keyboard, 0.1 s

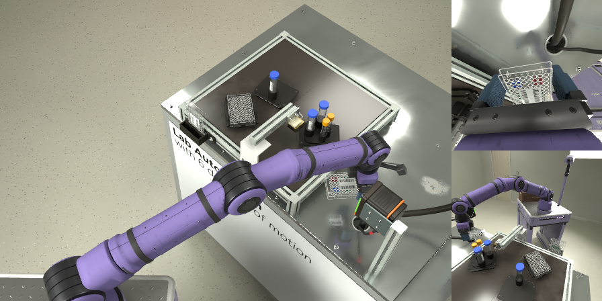R 388 1355 826, 3 100 2, 4 2 -100, 85. Camera 1475, -1 82 57, 100 1 0

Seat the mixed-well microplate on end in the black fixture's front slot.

> a14 r3 s2 i1 q1 l1 x10
